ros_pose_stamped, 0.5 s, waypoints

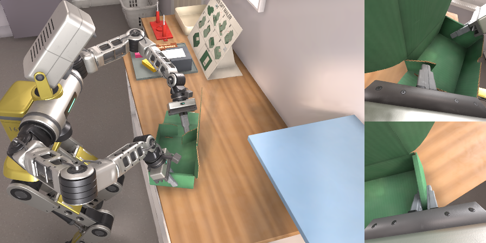R 495 -148 832, 47 -1 -88, -2 -100 0, 9. L 521 82 862, 28 -71 -65, -93 -37 0, 0. Base. Camera 567 -842 1817, -5 71 -70, 100 9 2
right_pose: {position: {x: 0.4951, y: -0.1476, z: 0.8317}, orientation: {x: 0.970, y: -0.010, z: 0.241, w: 0.002}}
right_gripper: {position: 0.0091}
left_pose: {position: {x: 0.5215, y: 0.0818, z: 0.8620}, orientation: {x: 0.750, y: -0.510, z: 0.348, w: 0.237}}
left_gripper: {position: 0.0000}
base: {forward: 0.0000, left: 0.0000, turn_left: 0.000}

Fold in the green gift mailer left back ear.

right_pose: {position: {x: 0.4948, y: -0.1471, z: 0.8317}, orientation: {x: 0.971, y: -0.007, z: 0.241, w: 0.002}}
right_gripper: {position: 0.0000}
left_pose: {position: {x: 0.5428, y: 0.0549, z: 0.8617}, orientation: {x: 0.781, y: -0.460, z: 0.363, w: 0.214}}
left_gripper: {position: 0.0003}
